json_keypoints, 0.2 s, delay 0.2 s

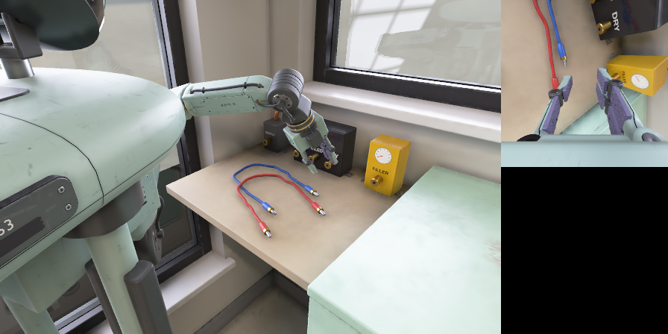R 663 -257 126, 43 -27 -86, 58 -65 49, 42. Base. Camera -79 -386 519, 80 36 -48, 39 -92 -5
{"arm": {"points": [610.8, -225.1, 229.8, 644.6, -237.1, 111.2, 680.7, -277.1, 141.6]}, "base": [0.0, 0.0, 0.000]}

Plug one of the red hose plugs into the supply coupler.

{"arm": {"points": [624.0, -234.8, 215.9, 625.7, -231.6, 92.1, 667.2, -275.0, 107.0]}}
